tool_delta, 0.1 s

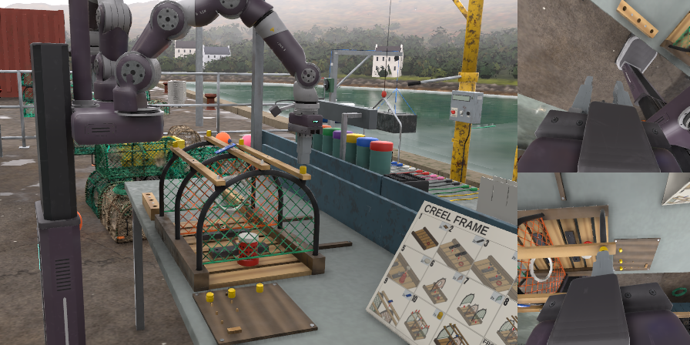R 127 262 1391, -1 100 0, 48 0 -88, 0. L -613 122 1988, 0 100 1, 64 1 -77, 40. Base. Camera 591, 0 21 98, 100 -2 0

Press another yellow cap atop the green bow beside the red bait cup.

R500500497 L500500500500500500500 B500500500
